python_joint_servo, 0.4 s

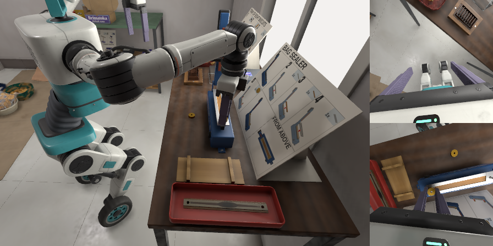R joints 33 109 -28 91 -74 95 -122, 309 -596 99, 0 0 -100, 91 41 0, 24. L joints 127 13 -92 90 -54 97 -102, 373 6 210, 0 0 -100, 0 -100 0, 128. Torso joints 214. Base. Camera -115 -870 504, 51 55 -66, 74 -67 1
right.servo_j([0.571, 1.899, -0.493, 1.595, -1.294, 1.662, -2.129])
right.gripper.move(0.024)
left.servo_j([2.213, 0.231, -1.599, 1.564, -0.944, 1.690, -1.779])
left.gripper.move(0.128)
torso.move(0.214)
base.move(0.000, 0.000, 0.000)

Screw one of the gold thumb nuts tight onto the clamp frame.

right.servo_j([0.479, 1.956, -0.473, 1.594, -1.232, 1.600, -1.199])
right.gripper.move(0.016)
